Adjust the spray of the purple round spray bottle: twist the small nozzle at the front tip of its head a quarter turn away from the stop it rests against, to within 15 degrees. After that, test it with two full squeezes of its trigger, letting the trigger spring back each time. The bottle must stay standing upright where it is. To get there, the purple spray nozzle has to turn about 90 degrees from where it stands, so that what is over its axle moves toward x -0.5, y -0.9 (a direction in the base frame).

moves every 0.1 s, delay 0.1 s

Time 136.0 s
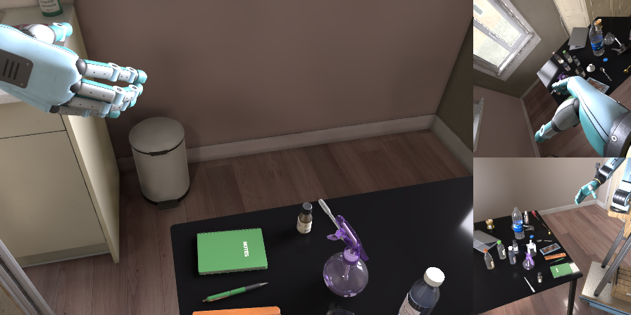C542 R457563367534539586581535452096t515488623i521606624m504606625r487607622l472604602e340493298

hold
R499499500m500498500
Ri498500500m500481499r500489501l500498501
Ri496500500m500456485r500458494l502476507
Ri495500500m502444462r502436467l506446496
R500500501m502457456r503448447l507438468
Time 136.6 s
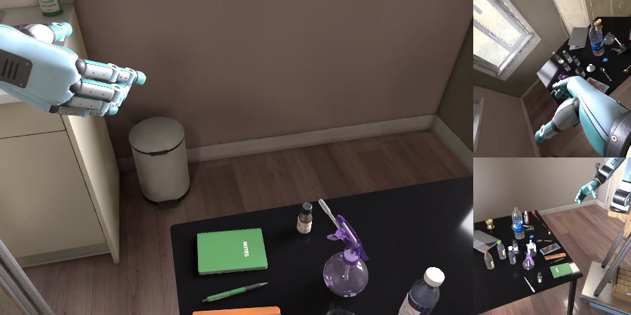C542 R457563367534539586581535452081t515488623i518606624m504563611r488565615l474579609e340493298

Ri498500500m502481468r502476454l504461454
Rm501495486r501496475l502487462
Rm500499493r500500493l500501483
Ri499500500m500500495r500500496l501500495
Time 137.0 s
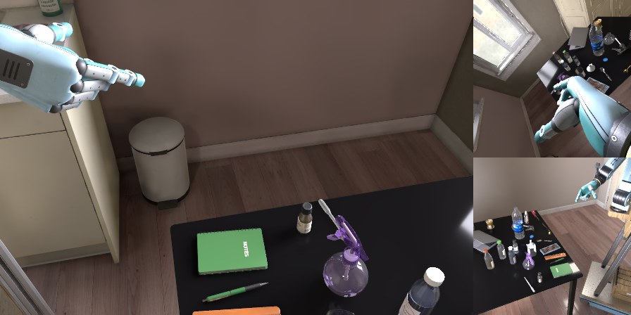C542 R457564368534539586581535452072t515488623i516605624m506543579r490540569l478539563e340493298

R502500501499499499500t500503501i499496501l501500498
R506503501497498497500t500507501i500493501r500500499
R514507503494496494500t500510501i500490501l500500499
R524513506490494490500t500511500i500490500
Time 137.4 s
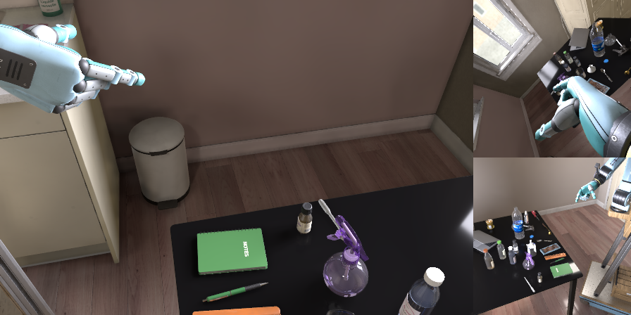C542 R459564368533540585582532453062t515494624i515598625m506544574r490540566l479539560e342492300

R532518508487493487500t500510500i500490500
R537521510484492486500t500511500i500490500
R540523510483492485500t500511500i500489500
R542524510481492485500t500512500i500489500
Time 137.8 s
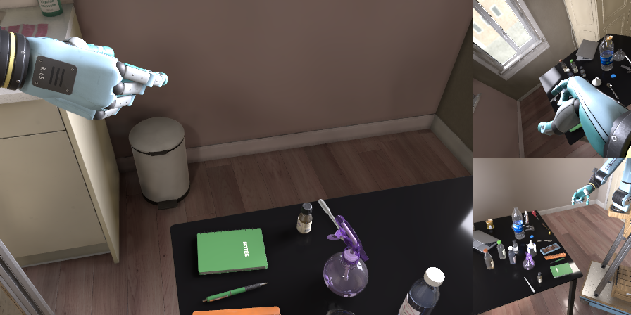C542 R469571371532548581589513457042t515507624i515585625m506544574r490540566l479539560e354491310

R542526510480493485500t500511500i500489500
R543527511480494486500t500510500i500489500
R543529512479494487500t500509500i500495500
R544530513478494488500t500502500i500496500
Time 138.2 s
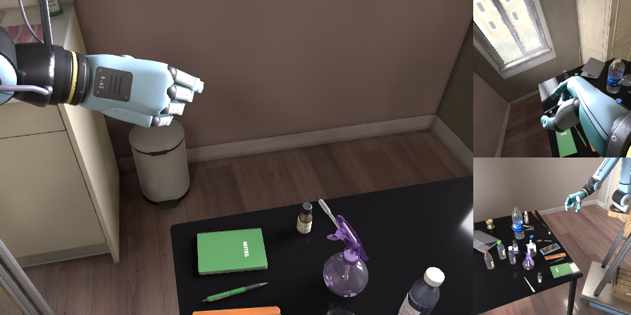C542 R481578373534558574593493463025t515519624i515573625m506544574r490540566l479539560e368493313

R544531513477495490500t500502500
R544532514476495491500t500501500i500497500
R545533514476495493500t500512498i501487498m500500498r500501498l500500498
R545534514475495495500t500502500i500499500m501500500r500501500l501500500
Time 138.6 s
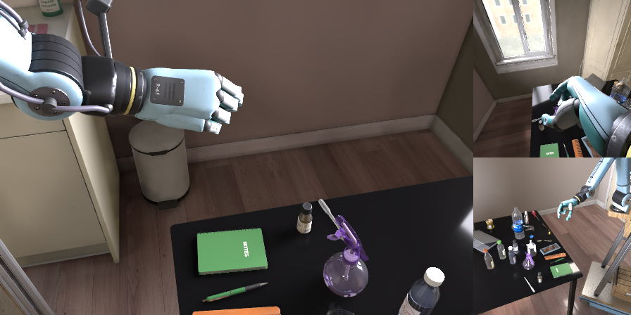C542 R495589377537571560593475472021t515522624i515571625m506544574r490540566l479539560e385497318

R545534514475495497500t500507499i500493499m500500499r500500499l500500499
R544534514475495499500t500496501i499506501m500500501r500500501l500500501
R543534514475494501500
R543534513476494502500
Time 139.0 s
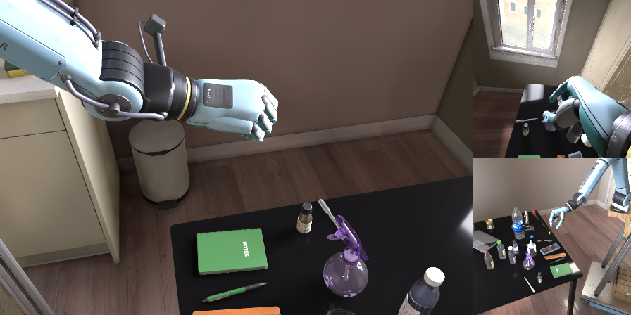C542 R511602381536585539593467487016t515525624i515568625m506543574r490540566l478539559e401506332

R542534512476493504500
R541534511476493505500t500499500
R539532510477493507500
R538532510477492508500
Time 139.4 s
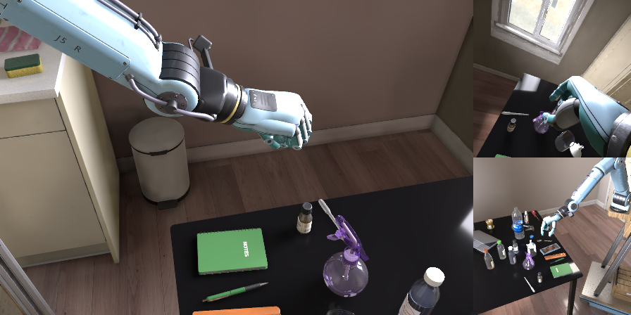C542 R524613384528594519596471503018t515524624i515570625m506544574r490541566l478539560e410517348

R536530509478492508500
R534530508478491509500
R533530506479491510500
R532530505479490510500
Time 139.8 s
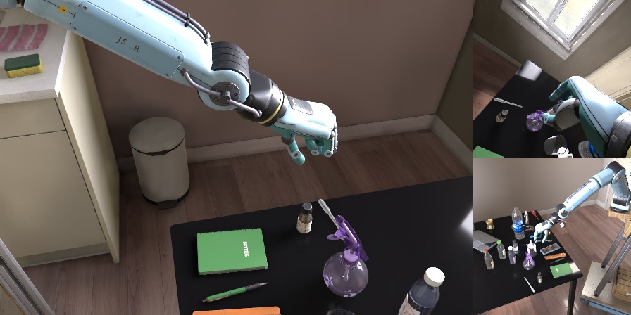C542 R535623386518598498597483518018t515524624i515570625m506544574r490541566l478539560e416533364

R531530504480490511500
R529529503481490510500
R525524501484491509500
R518519500488493507500
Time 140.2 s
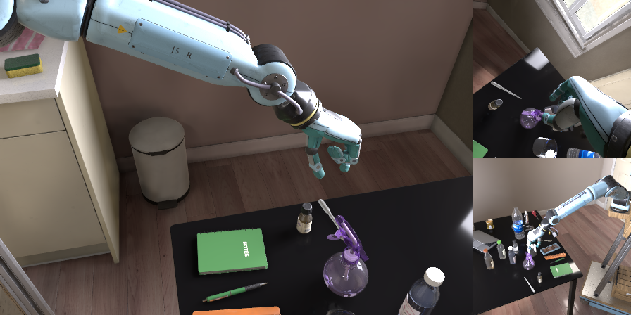C542 R544632386509598481596497529018t515524624i515570625m506544574r490541566l478539560e424546368

R511511499492495504500
hold
R501501499498499501500
hold
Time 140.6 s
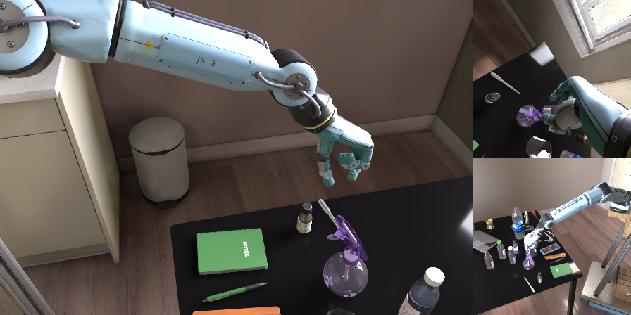C542 R548636386505596472594505534018t515524624i515570625m506544574r490541566l478539560e431556368

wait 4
R499498500
R498497500
R498496500
hold
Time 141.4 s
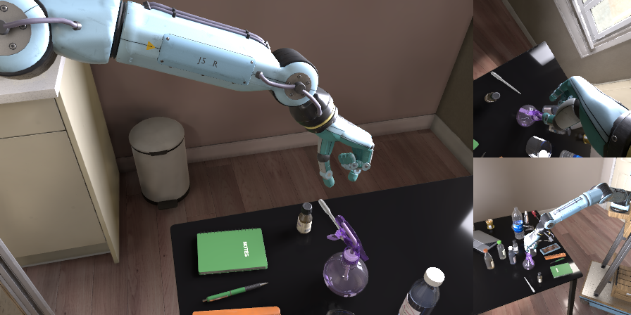C542 R548636386505596472594505534018t515524624i515570625m506544574r490541566l478539560e431557368

hold
hold
R499500500
R500506500498498501500
R502515500494495503500
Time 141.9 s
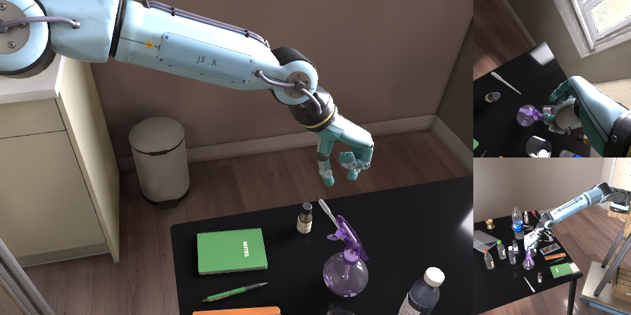C542 R547636386505596471594505534018t515524624i515570625m506544574r490541566l478539560e431557368

R504526499490492506500
R505534497486489508500
R504537495484488510500
R503534492484488510500
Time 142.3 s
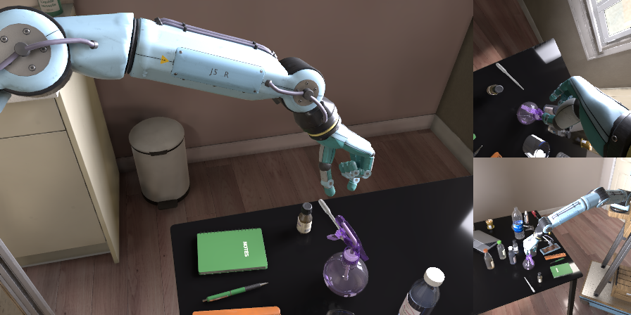C542 R549643385502592462590515541018t515524624i515570625m506544574r490541566l478539560e434563368

R501526493487490508500
R500518493490493506500
hold
R499504498497498502500
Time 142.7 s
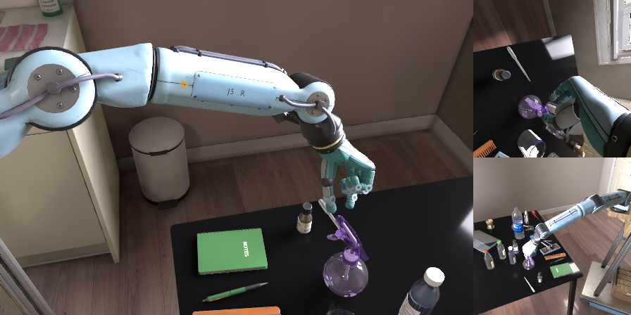C542 R549652383499586449584529547018t515524624i515570625m506544574r490541566l478539560e440575366

hold
hold
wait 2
R498502497
R498505495
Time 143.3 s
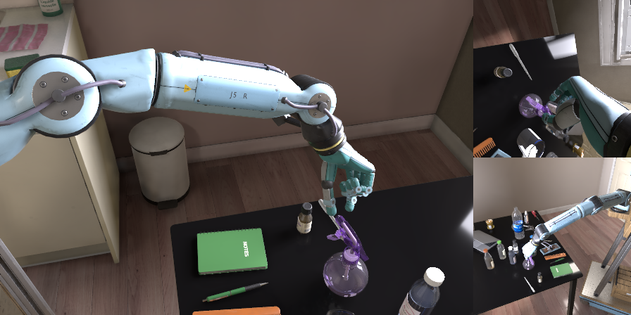C542 R549653383498585447583531547018t515524624i515570625m506544574r490541566l478539560e441578365

R498508493
R498510493t500502500i500498500
R499508494t500505500i500495500
R499506495500501500500i500495500
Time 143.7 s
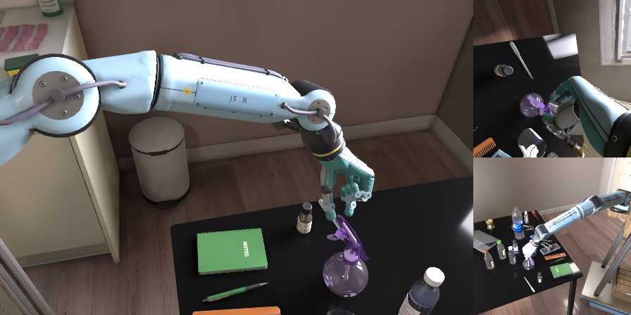C542 R549655381498585448583531547017t515524624i515569625m506543574r490541566l478539560e441577365

R499503497t500505500i500495500
Rt500504500i500495500
Rt500504500i500495500
Rt500504500i501494500
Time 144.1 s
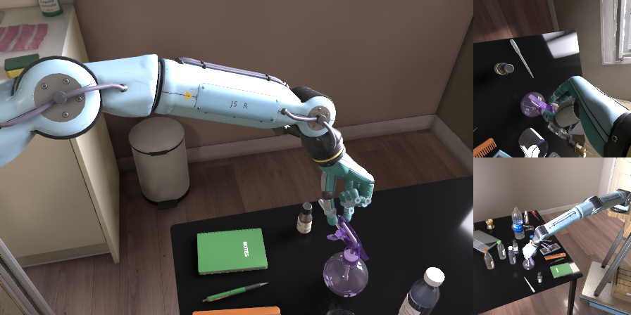C542 R549657380498585448583531546009t515530624i515564626m506543574r490541566l478539560e441578365

Rt500504500i501494500
Rt500502500
Rt500504499i500496499
Rt500508497i501492496m500500497r500500497l501501498
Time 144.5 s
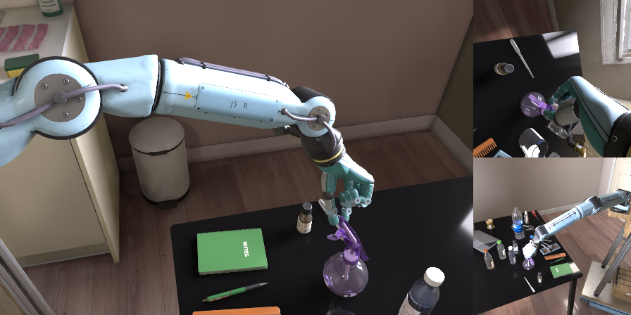C542 R549657380498585448583531546005t515532625i516559626m506543574r490541566l478539560e441578365

Rt501512496i502489495
Rm500500497r500500497l501501497
R499498499500500499500i502489497m500500497r500500497l501500498
R498498499501500497500t501511497m500500497r500500497l500500498
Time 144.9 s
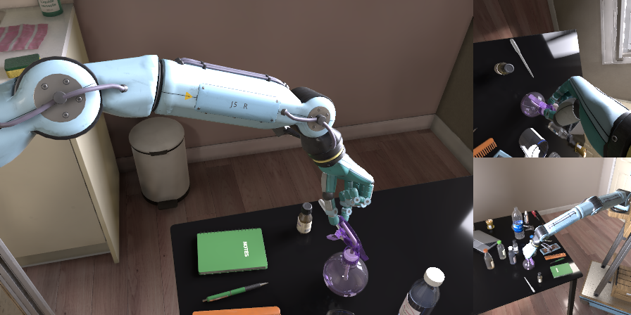C542 R549657380498585447583531546003t515533624i516558625m506544571r490541563l479540557e441578365

R498498499503501494500m500500497r500500497l500500498
R497498499506501489500
R497498498508502484500m500500497r500501497l500501498
R495498498510503480500
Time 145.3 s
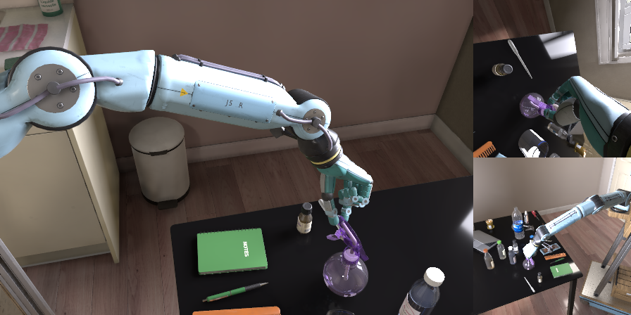C542 R549657380503587451585523547003t515533624i516558626m506544568r490540560l479540555e437572368

R495498498511504478500
R494498498511504478500m500500497r500501498l500501498
R495499498511504477500
R495499497511503477500
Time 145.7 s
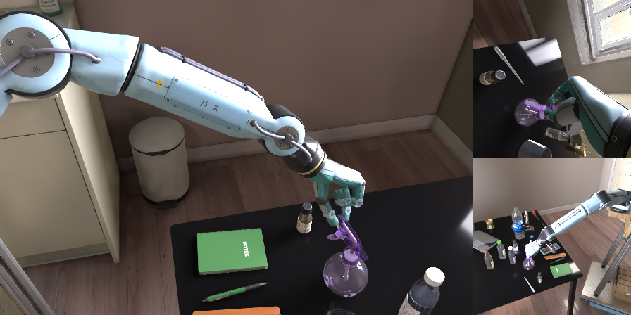C542 R549657380519589459589501545003t515533624i516558626m506544565r490541558l478541553e432566373

R495499497511503477500m500501499r499501499l500500499
R495499497511503477500
R495500497511504477500
R495500498511504477500
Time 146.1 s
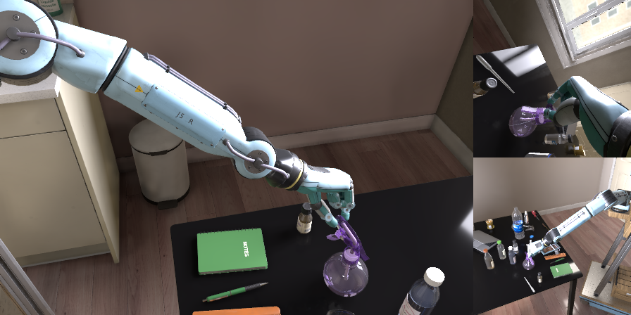C542 R549657380539587469588474540003t515533624i516558626m507545563r490543556l478542551e426564378

R495500498511504477500
R496500498511504477500
R496501499511504477500
R496501498511504477500
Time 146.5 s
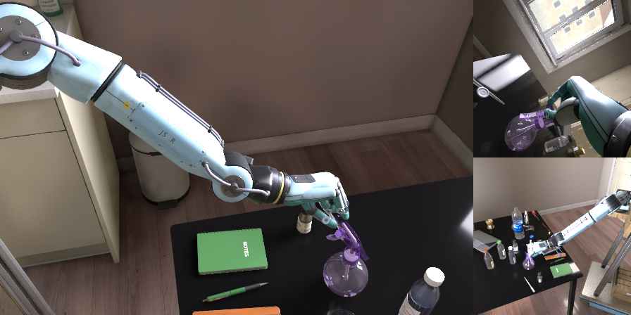C542 R548657379558578477580449532003t515534624i516558626m507545563r489543556l478542551e422570384

R496501498511504477500
R496501498511504476500
R496502499511504476500
R496502499511503477500
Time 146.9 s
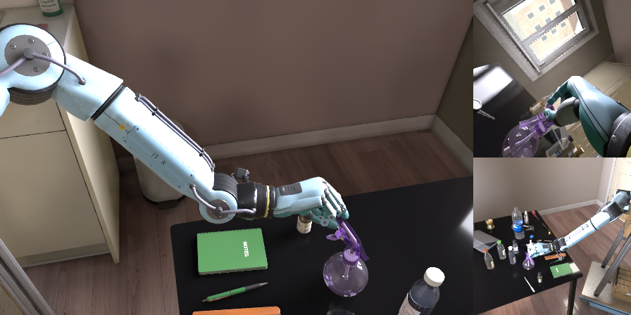C542 R548657379575564483566428521003t515533624i516558626m507545563r489543556l478542551e420580389

R497502499511503478500t503511497i501489496
R497502498509503481500
R498501499507503485500
hold
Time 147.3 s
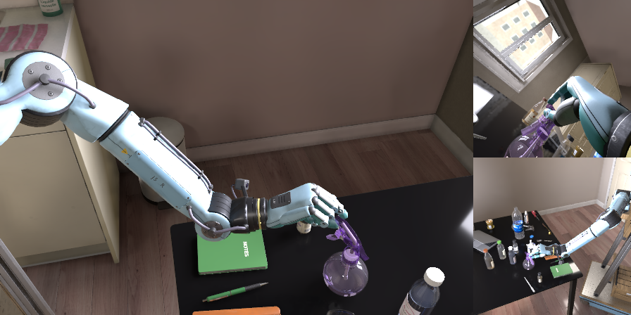C542 R548657379589545487546412509003t516533624i516558626m507545563r489543556l478542551e421594390

R499500499502501495500
hold
hold
hold
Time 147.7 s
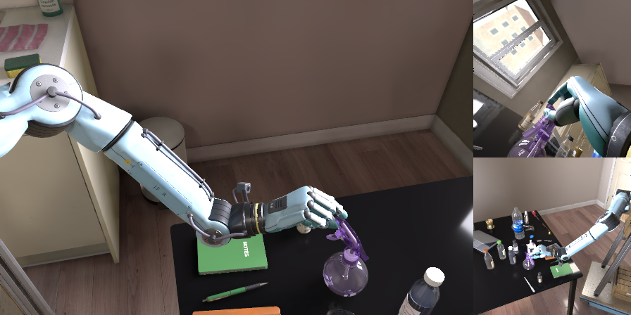C542 R548657379591540487541409506003t516534624i516558626m507545563r489543556l478542551e421596390

Rt501508498i501491497
Rt500503499i500497499
Rt500499500i500501500
hold
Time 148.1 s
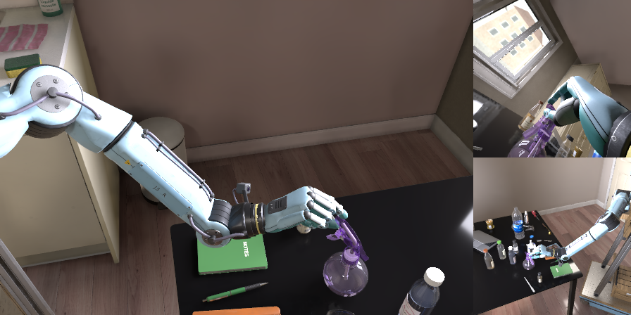C542 R548657379591540487541409506005t515533624i516560626m507545563r489543556l478542551e421596390

Rt500499500
Rt500499500i500501500
Rt500497500i499503500
Rt500494500i499507499m500499503r500499502l500499502
Rt500495500i499506499m500498504r501497504l501498503
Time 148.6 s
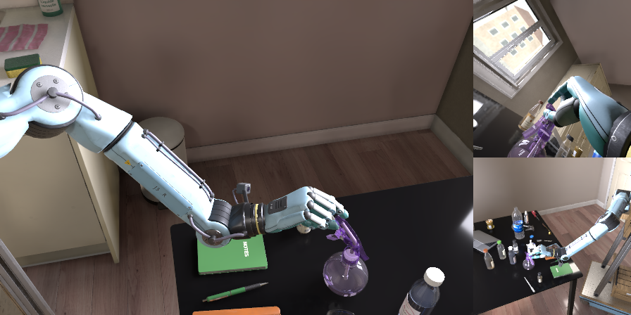C542 R548657379591540487541409506008t515531624i515562626m507545563r489543556l478542551e421596390

Ri500503500m500499507r500498506l501498506
R498498500t499497500i500501500r500499504l500500504
R494496500t499494500i500503500r500500502l500500503
R489494500502500501500t499489500i500507500m500500502r500500502l500500502
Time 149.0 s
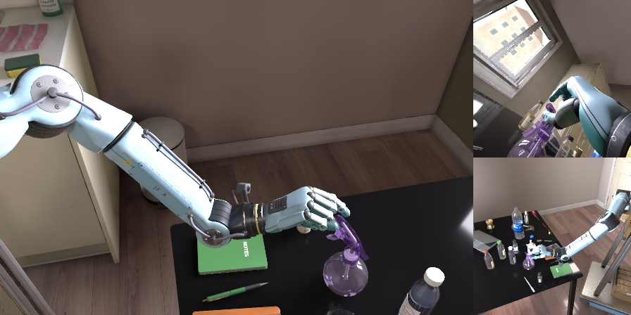C542 R548657379591540487541409506013t516528624i515567625m507543569r490540562l478540556e421596390

R483492498508502503500t499486500i500510500m500500502
R479491495514503505500t500489500i500511500m500500502r500500502
R479493491520505507500t500490500i500511500m500500503r500500502l501500501e491468504
R483495489522505508500t500491500i500511500r500500502e496467499
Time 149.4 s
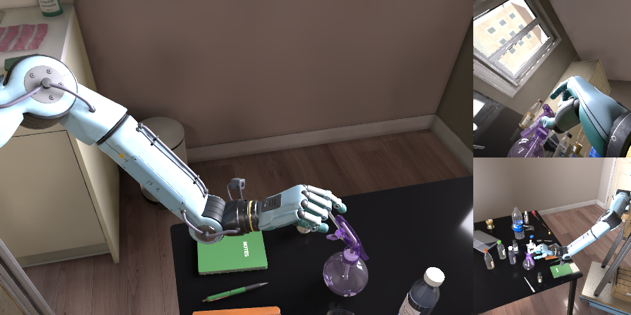C542 R544656379590543489543410500031t514514624i515577625m507543572r490540564l478540558e419591391

R487499488524506509500t500490500i500511500r500500502
R491500487525506509500t500489500i500511500l500499501
R493501487525506509500t500488500i500511500
R495502487525506508500t500489500i500511500
